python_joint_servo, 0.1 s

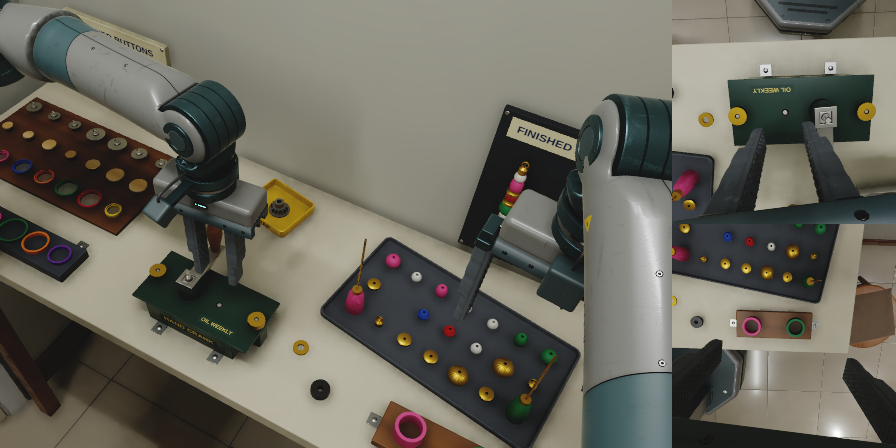R joints 143 58 -115 86 -64 113 -153, 523 -475 292, 0 0 -100, 0 -100 0, 128. L joints 111 6 -87 97 111 -92 -76, 495 -82 130, -1 1 -100, -22 98 1, 40. Torso joints 558. Camera 136 -456 822, 57 32 -76, 55 -83 7
right.servo_j([2.497, 1.004, -2.006, 1.493, -1.124, 1.971, -2.669])
right.gripper.move(0.128)
left.servo_j([1.933, 0.112, -1.527, 1.694, 1.943, -1.611, -1.321])
left.gripper.move(0.040)
torso.move(0.558)

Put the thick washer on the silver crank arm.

right.servo_j([2.496, 1.006, -2.006, 1.498, -1.123, 1.969, -2.666])
left.servo_j([1.925, -0.030, -1.557, 1.527, 1.921, -1.584, -1.286])
torso.move(0.560)
